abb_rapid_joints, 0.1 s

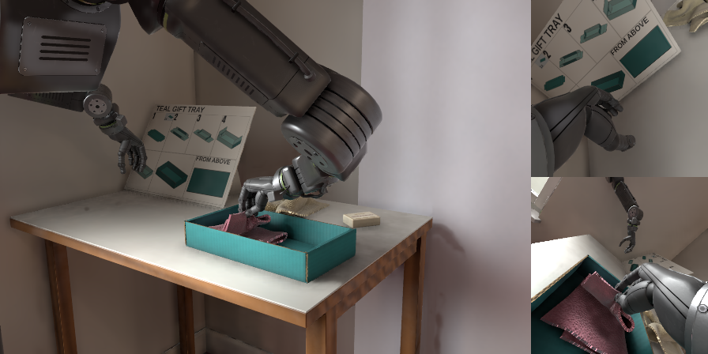R joints 27 46 -57 87 121 -40 -87, 448 -110 805, 9 44 -89, 19 87 45, 0, tips 12 44 100, 18 49 106, 0 46 105, -11 42 102, -23 43 92. L joints 49 63 -72 98 45 -50 47, 526 322 851, -9 0 -100, -100 0 9, 44, tips 13 -11 104, 17 -68 105, 3 -68 105, -11 -68 103, -24 -69 91. Torso joints 768. Base. Camera -332 -656 1082, 82 53 -20, 54 -84 -1
T_ROB_R: MoveAbsJ [27.0,45.7,-56.7,87.3,120.7,-39.8,-87.2], vmax, fine, tool0;
T_ROB_R: g_MoveTo 0.0;
T_ROB_R: Set_thumb [11.9,43.5,99.8];
T_ROB_R: Set_index [18.0,49.5,105.9];
T_ROB_R: Set_middle [0.3,46.4,104.8];
T_ROB_R: Set_ring [-10.8,41.6,102.5];
T_ROB_R: Set_little [-23.1,43.0,92.2];
T_ROB_L: MoveAbsJ [49.2,62.8,-72.1,98.0,45.2,-49.7,47.1], vmax, fine, tool0;
T_ROB_L: g_MoveTo 44.3;
T_ROB_L: Set_thumb [12.7,-11.1,104.3];
T_ROB_L: Set_index [17.4,-68.0,105.4];
T_ROB_L: Set_middle [3.3,-67.9,105.2];
T_ROB_L: Set_ring [-10.7,-67.9,102.5];
T_ROB_L: Set_little [-23.7,-69.3,91.4];
Set_torso [768.1];
Set_base [0.0,0.0,0.0];

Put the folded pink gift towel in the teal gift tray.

T_ROB_R: MoveAbsJ [23.6,45.4,-53.6,83.8,124.5,-42.2,-93.8], vmax, fine, tool0;
T_ROB_R: Set_thumb [19.9,73.8,75.7];
T_ROB_R: Set_index [16.1,21.5,90.7];
T_ROB_R: Set_middle [4.2,34.5,97.7];
T_ROB_R: Set_ring [-10.8,40.7,102.5];
T_ROB_R: Set_little [-23.2,42.9,92.2];
T_ROB_L: g_MoveTo 44.7;
T_ROB_L: Set_thumb [12.7,-10.6,104.4];
T_ROB_L: Set_index [17.5,-68.7,105.4];
T_ROB_L: Set_ring [-10.7,-68.0,102.5];
T_ROB_L: Set_little [-24.1,-69.2,91.4];
Set_base [0.0,0.1,0.0];
